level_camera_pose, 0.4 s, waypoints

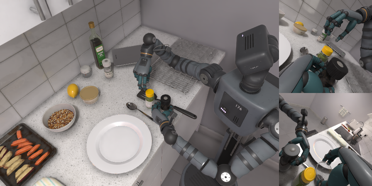R -18 776 766, -3 99 -14, -36 -14 -92, 48, tips 15 15 124, 24 78 126, 5 78 125, -10 42 56, -22 42 51. L 78 876 702, 42 33 85, 89 3 -45, 43, tips 15 -14 125, 21 -72 125, 4 -73 125, -12 -72 121, -28 -68 110. Camera 947, -5 74 67, 100 6 0
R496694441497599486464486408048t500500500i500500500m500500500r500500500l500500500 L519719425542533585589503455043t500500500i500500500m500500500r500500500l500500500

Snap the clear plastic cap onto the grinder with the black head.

R514695431500599483492483402033t503535491i498483497m500482495r500499501 L519719425542533585589503455028t500463490i499518495m501515495r500504499
